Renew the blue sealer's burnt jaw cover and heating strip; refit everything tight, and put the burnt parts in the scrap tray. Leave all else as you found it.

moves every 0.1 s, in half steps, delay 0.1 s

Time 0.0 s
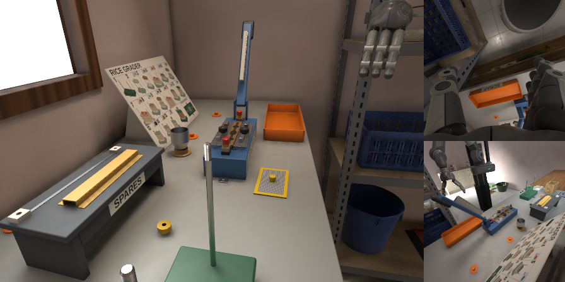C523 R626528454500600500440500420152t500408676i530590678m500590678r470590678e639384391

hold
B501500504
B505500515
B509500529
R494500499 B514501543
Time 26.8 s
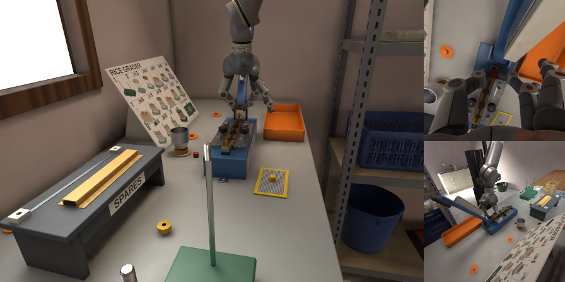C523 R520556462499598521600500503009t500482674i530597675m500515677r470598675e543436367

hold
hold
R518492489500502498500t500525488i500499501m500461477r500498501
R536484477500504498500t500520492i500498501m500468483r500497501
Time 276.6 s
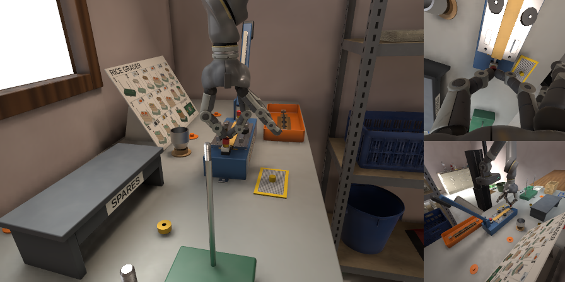C523 R506557403500600500600500502000t500488675i530618662m500510676r470619662e544428334

R494454497t500475502i500505496m500525502r500505496
R502420498t500471501i500506495m500530501
R509404497r500503497
R509404495
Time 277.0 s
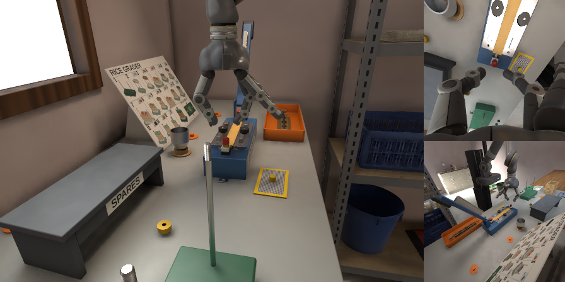C523 R506542403499600500600501503051t500462676i530624658m500536678r470622659e552421332

R516408490r500503497
R529418484r500504496
R544446476
R553478470
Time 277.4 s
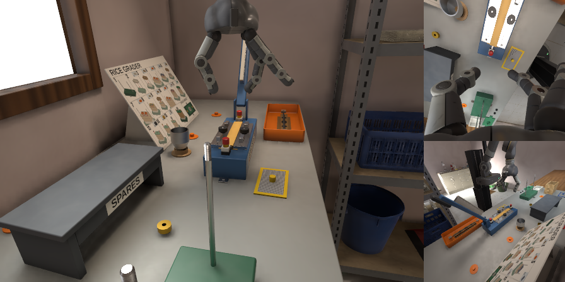C523 R512525399499600500600501502059t500457676i530624657m500540678r470622660e566411328

R549502471r500505496
R538512477
R520510489r500503497
R507506497
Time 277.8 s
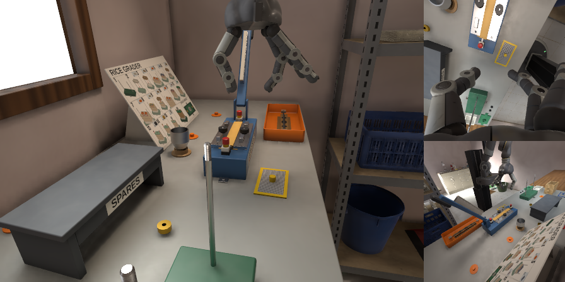C523 R521526394499600500600501502060t500457676i530624657m500540678r470625656e574407327

hold
R500500500
hold
hold
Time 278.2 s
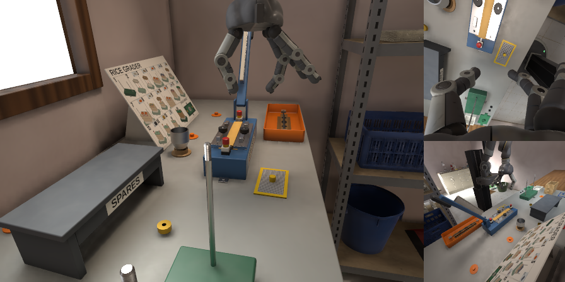C523 R521526394500600500600500502060t500457676i530624657m500540678r470625656e574408327

hold
hold
hold
hold
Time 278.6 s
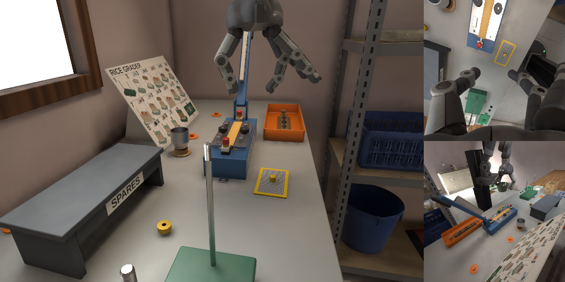C523 R521526394500600500600500502060t500457676i530624657m500540678r470625656e574408327

hold
hold
hold
hold
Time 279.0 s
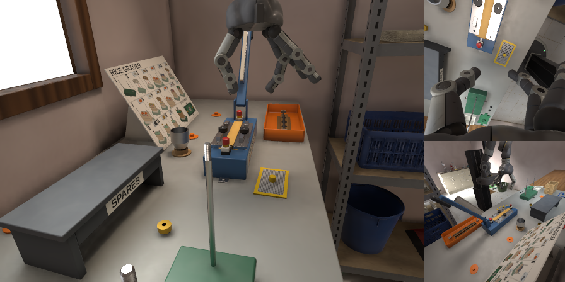C523 R521526394500600500600500502060t500457676i530624657m500540678r470625656e574408327

done
